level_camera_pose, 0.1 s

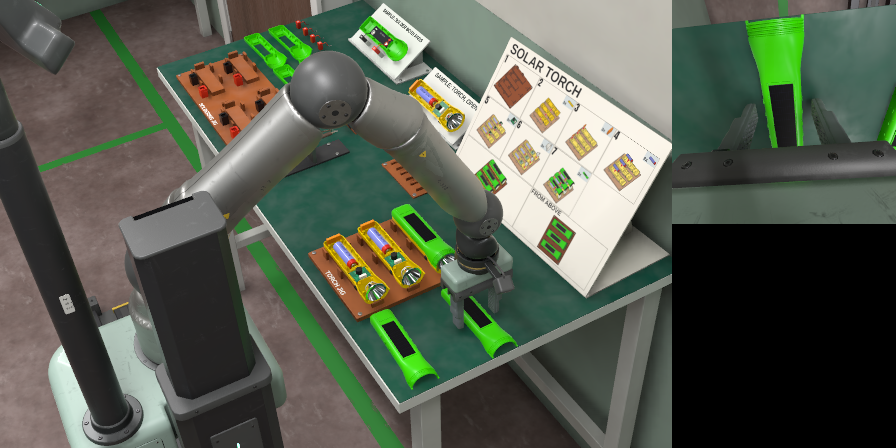R 135 1188 1101, 0 100 0, -89 0 -45, 60. Camera 1206, -6 66 75, 100 9 0
R534797525500600500411500455060

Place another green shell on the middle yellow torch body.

R534798525500600500411500455060
